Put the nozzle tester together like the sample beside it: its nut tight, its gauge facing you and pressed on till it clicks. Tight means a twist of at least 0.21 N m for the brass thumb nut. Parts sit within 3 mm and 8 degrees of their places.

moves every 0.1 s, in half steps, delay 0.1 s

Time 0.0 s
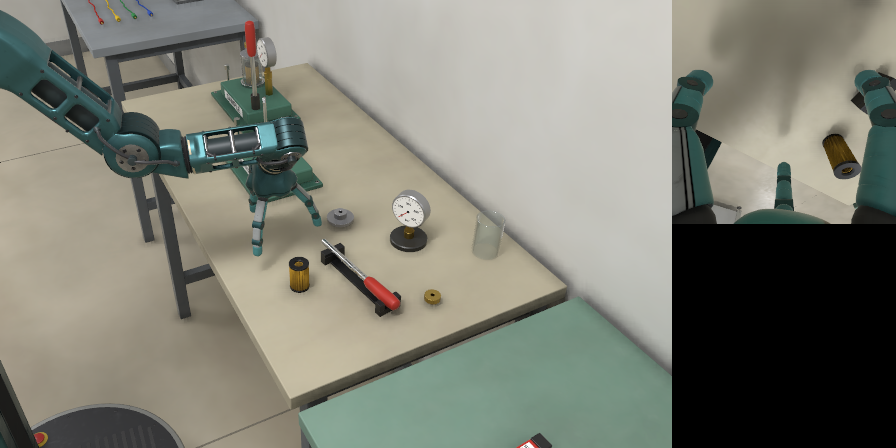C537 R470708523503600500562498421148t500416653i573542653m427542653e415645496

hold
R503490492504504498500t500506500i495497500m505497500
R507474480509508494500t500512500i490494500m510494500
R511464464514516490500t500511500i490494500m510494500
R516464450519522487500t500509500i491495500m509495500
R520470441523526485500t500506500i491495500m509495500
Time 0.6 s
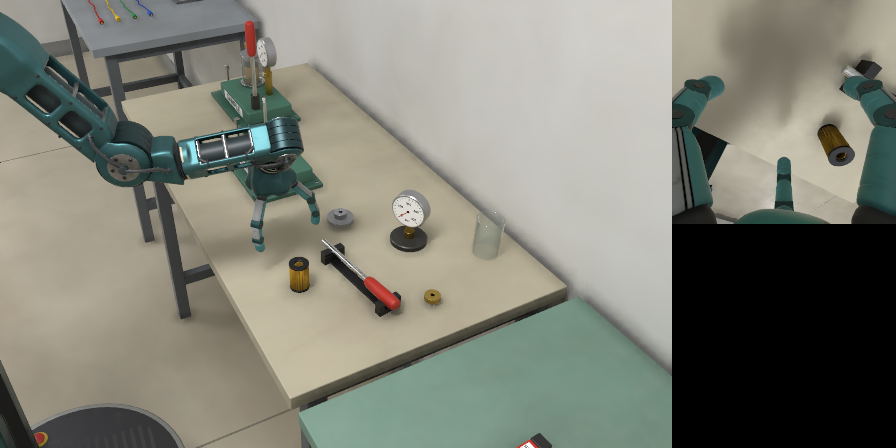C537 R472702519509599506555501417128t500428653i562536653m438536653e412647492

R521474439524528483500t500505500i491495500m509495500
R521480439523528485500t500505500i491495500m509495500
R522484442523528485500t500507500i491495500m509495500
R523490440525528486500t500508500i491495500m509495500
R521494439525528486500t500508500i490494500m510494500
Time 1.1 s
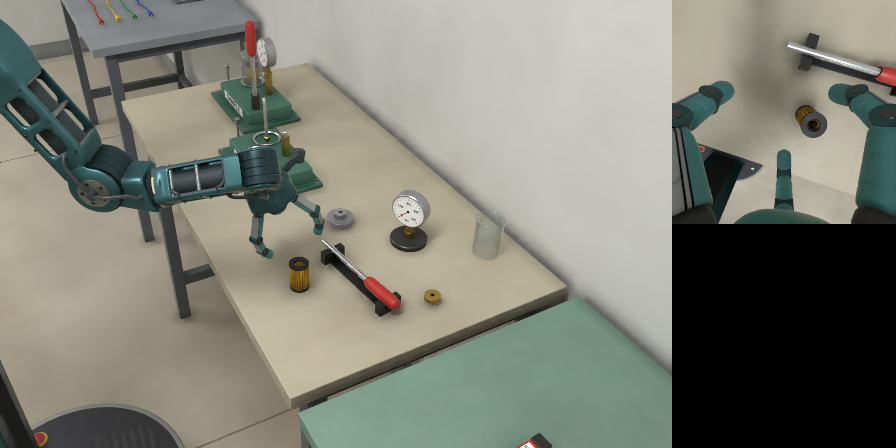C537 R478697504526594523534513407101t500437653i549528653m451528653e405652481

R518504447522524486500t500508500i490494500m510494500
R515514459515518489500t500508500i490494500m510494500
R509516474509512494500t500508500i496497500m504497500
R504508491504506498500t500509500i495497500m505497500
Rt500512500
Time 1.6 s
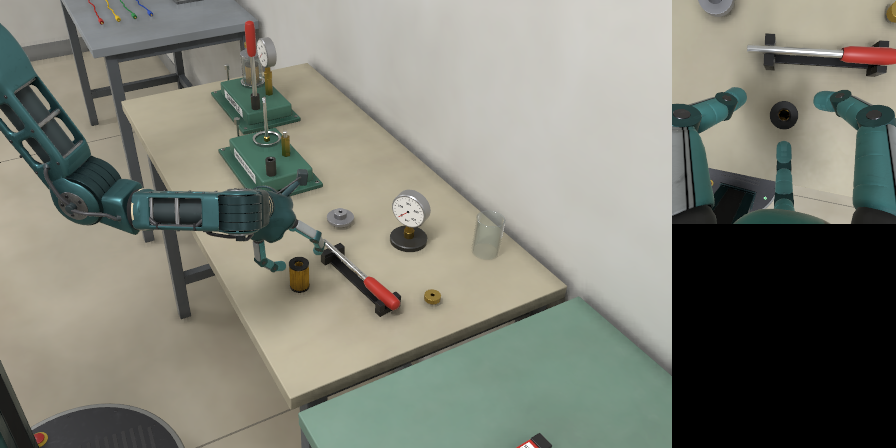C537 R482698493538587532520525405074t500450653i537522653m463522653e400654475

Rt500503499i493496498m507496498
Rt500501500i499499500m501499500
R498512499t500502500i499499500m501499500
R498528499t500511498i491495498m509495498
R500544500t500502500i501501500m499501500
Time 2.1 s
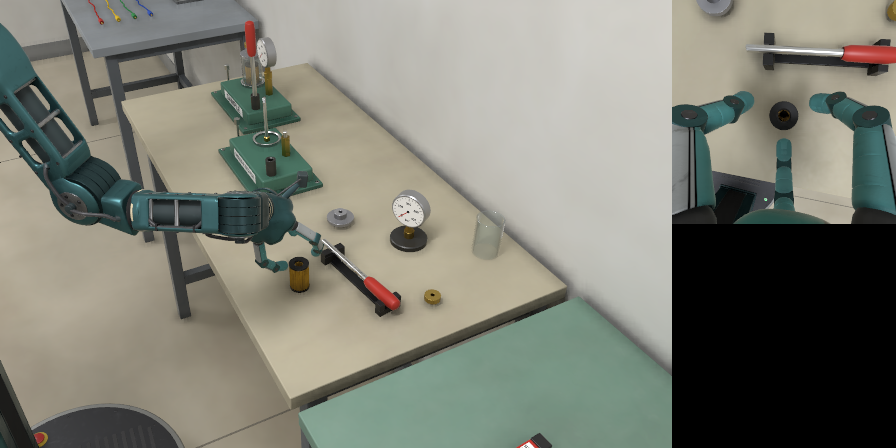C537 R482700493539587531520525405062t500458653i533519652m467519652e400654475

R500552500t500501500i500500501m500500501
R500548500t500503501i498499501m502499501
R500538500t500511500i491495500m509495500
R500522500t500512500i489494500m511494500
Rt500511500i495497500m505497500
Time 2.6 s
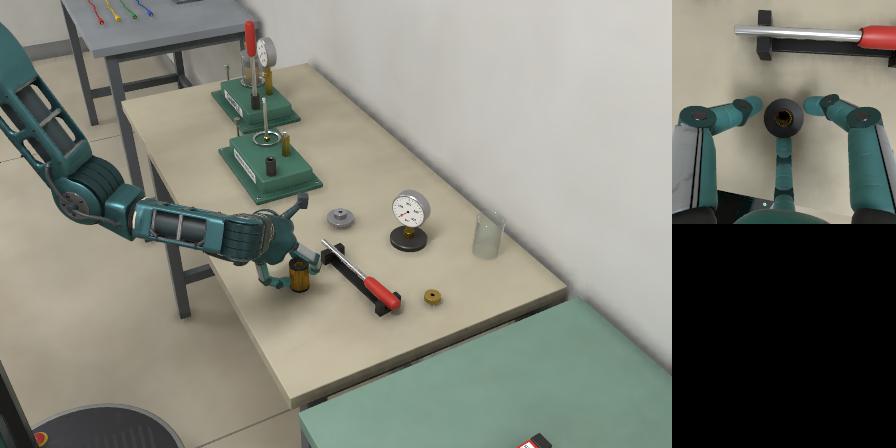C537 R482711493538587531520525405044t500469652i526515653m474515653e400654475

Rt500505500i495497500m505497500
R500496500t500503499i495497498m505497498
R500486500t500506497i489494495m510494495
R500472500t500511495i485491492m515492492
R500462500t500507497i490494496m508496497
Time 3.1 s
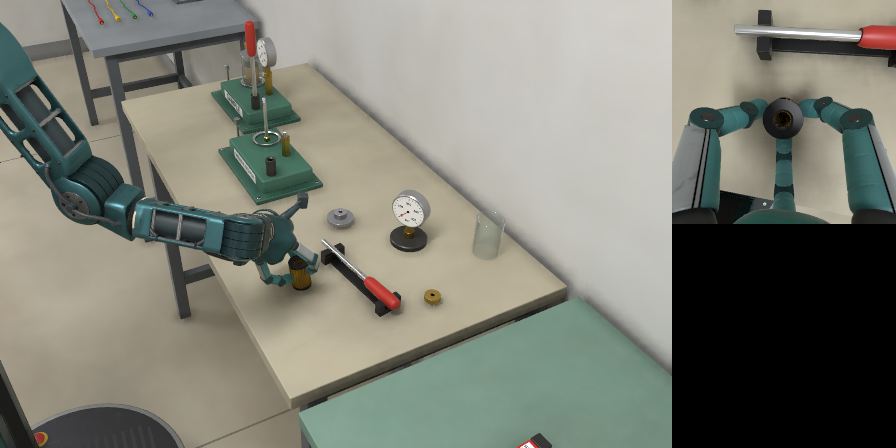C537 R482709493539587531520525405035t500473653i522513652m479512652e400654475

R500460500i491495496
R500470500
R499486502
R500496500
hold
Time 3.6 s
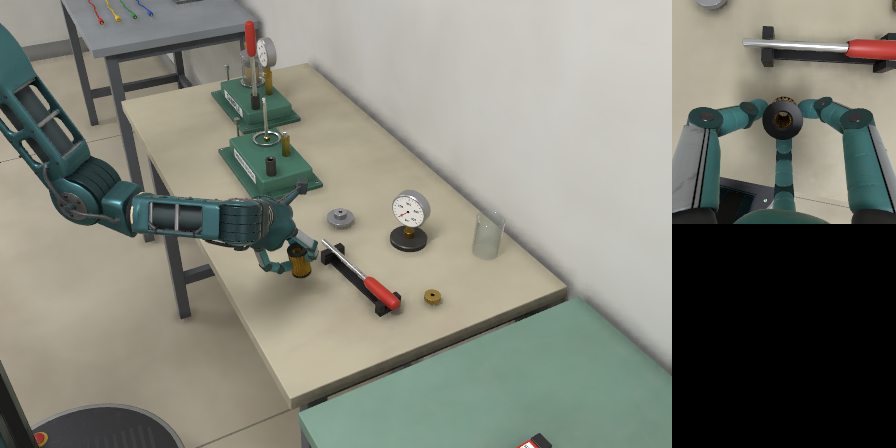C537 R482703493539587531520525405035t500473652i522513652m479512652e399654475

hold
hold
R494482518
R491466540
R486454568
R482452588
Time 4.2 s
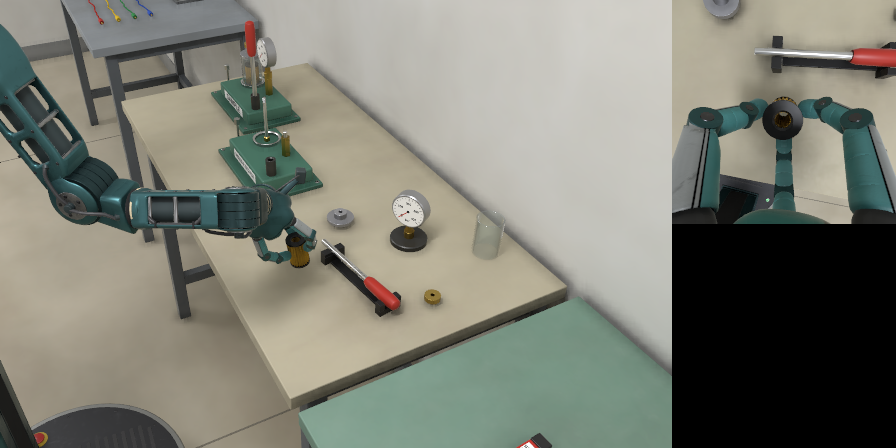C537 R481698498539587531520525405035t500473652i522513652m479512652e398655477

R475454600
R476456603t500509497i490493496m508495497
R476460603t500507497i492494496m507496497
R479462603i492494496
R478464604502502501500i492493496
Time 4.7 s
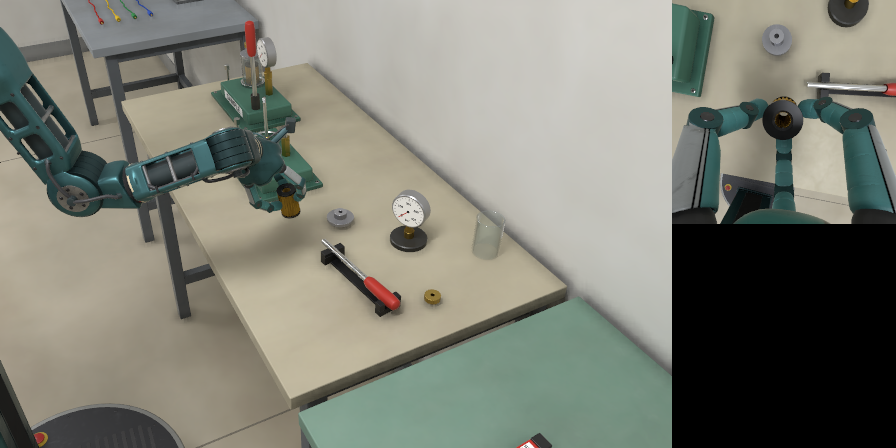C537 R475687524539587531520525405035t500473652i522513652m479512652e393657485

R476464606i492493496
R476466606i492493497
R476466606i492493497
R476466606i492493497
R476468606i492493496
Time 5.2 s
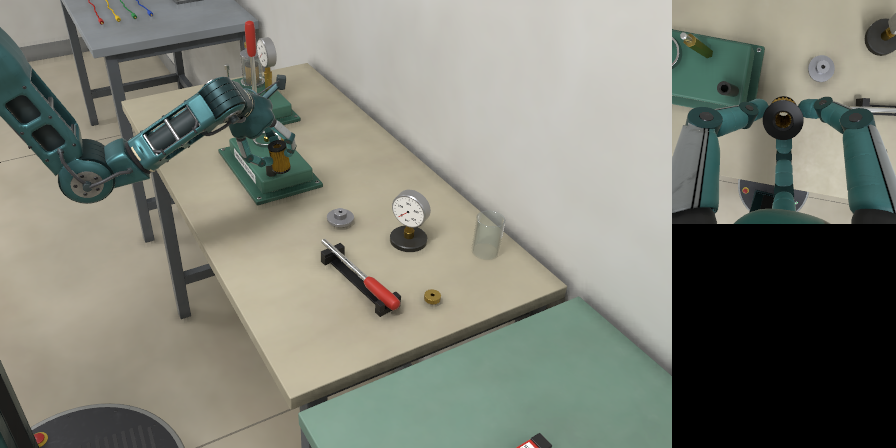C537 R469678551538587530518525405035t500473652i522513652m479512652e393657495

R476470606502500501500i492493496
R476470606i492492496
R476472606t500508497i491492496
R475472607t500509497i490491495m509495496
R475474607t500508498i492492496m507495497
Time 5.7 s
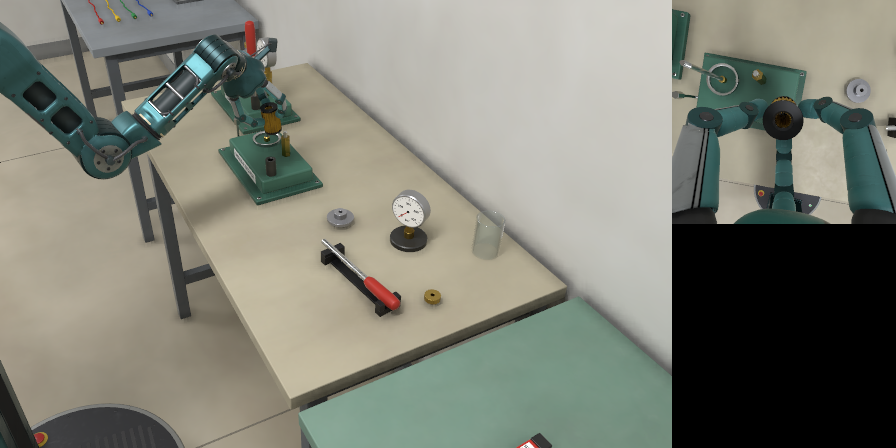C537 R463670579538587531518525405035t500473652i522513652m479512652e396653507

R475476607t500509497i490491495m508495496
R475480607502500501500t500510496i489490494m510494495
R476486606i488490494m511493495
R479498588i488490494m510494495
R484508564i488490494m510494495
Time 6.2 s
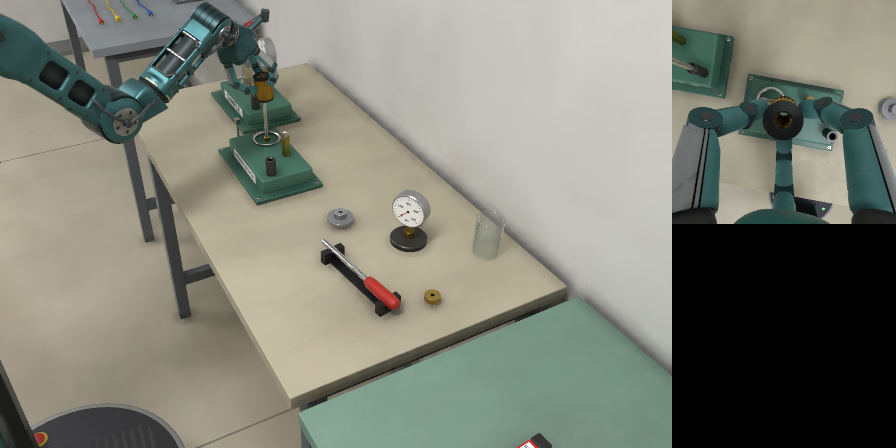C537 R457666606537588531518526405034t500473652i522513652m480512652e398645524

R491508533i489490494
R497504510i489489494
Rt500507498i492492497m505497498
Ri492492496
Ri492492496
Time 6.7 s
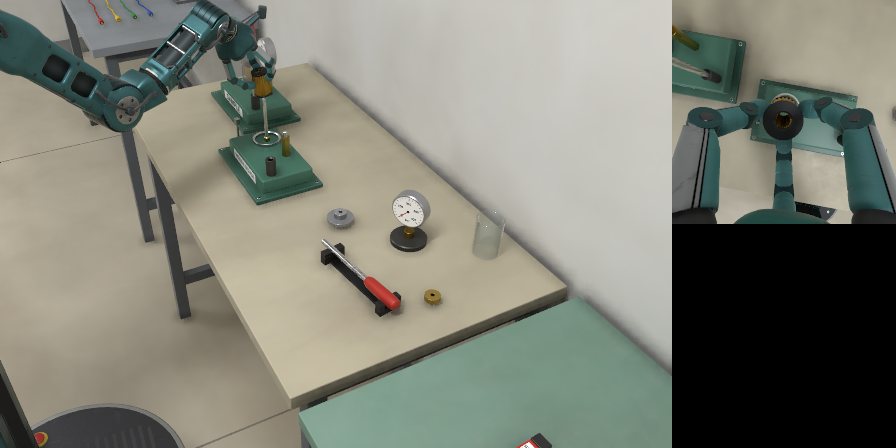C537 R456667612538587531518526405035t500473652i522513652m479512652e398642529

Ri492492496
R502504501497502500500t500508497i492492496
R502512504493500503500i492492496
R504530505491500506500i492492496
R505556506489500512500i492491496
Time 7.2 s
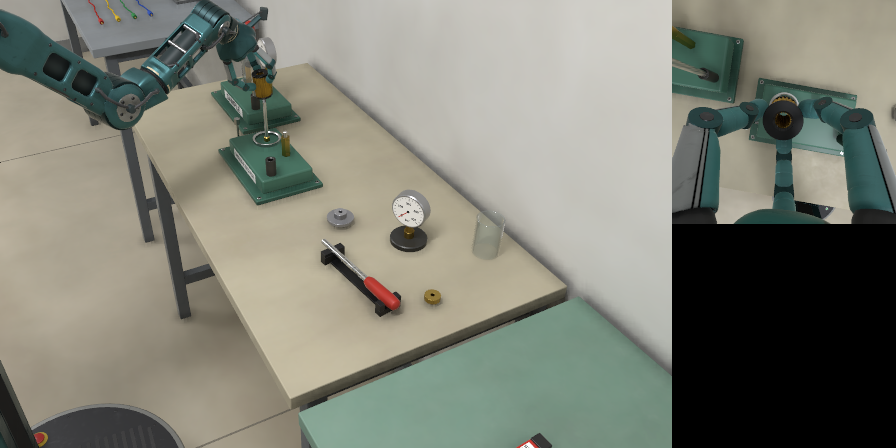C537 R456669613537589528518523404035t500473652i522513652m479512652e399641529

R507580505489500512500i492491496
R507590505493500510500i491491496m506496498
R504594501495500507500t500509497i490490495m507495497
R503588500t500510496i489489494m509494496
R500572497t500511496i488489494m510494496
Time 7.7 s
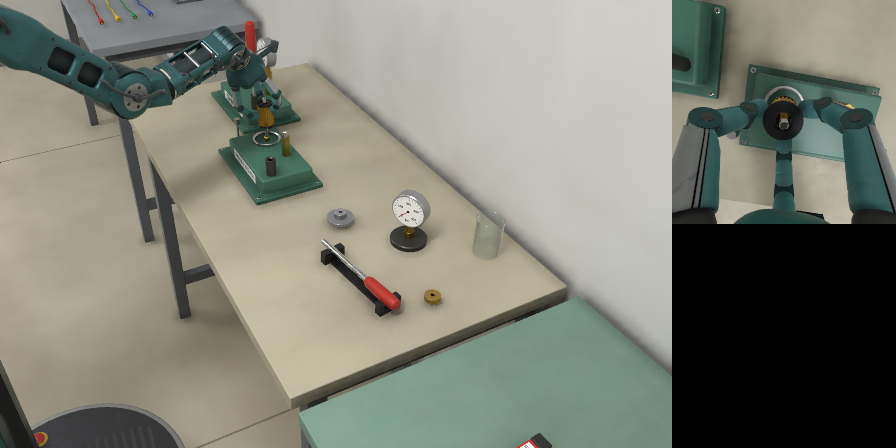C537 R457690614529593522515518403035t500473652i522513652m479512652e402637532

R498548499i489489494
R500524500t500505498i494494497m505497498
Rt500499500i500500501m499500500
Ri501500500
Rt500499500i501501500m498501500
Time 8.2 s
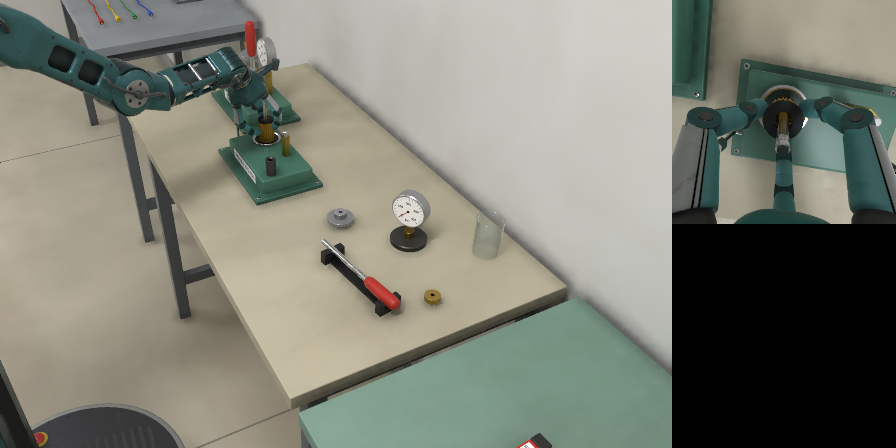C537 R457699614529593522516518403037t500472652i523513653m479512652e402636533

Rt500498500i501501499m498501500
Rt500497500i502501500m497502500
Rt500491500i508505500m491505500
Ri509505500m490506500
Ri507504500
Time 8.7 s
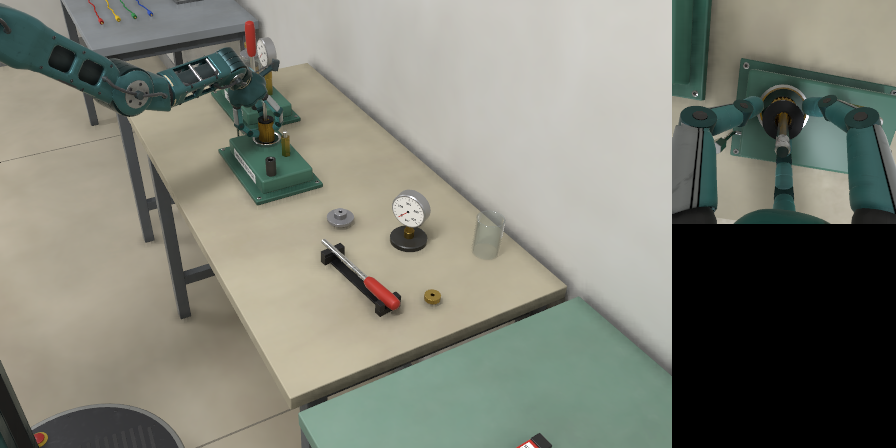C537 R457699613529593522516518403049t500465652i528516652m473516652e402636533

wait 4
R500500500
hold
hold
R500476500
R500450500
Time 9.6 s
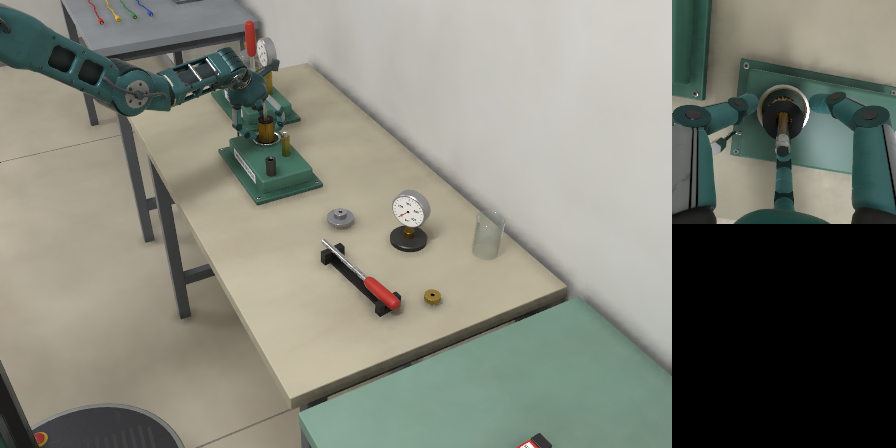C537 R457699613529593522516518403060t500462652i533519652m467519652e402636533

R500428500
R498420499
R500422500
R500436500
R500464500
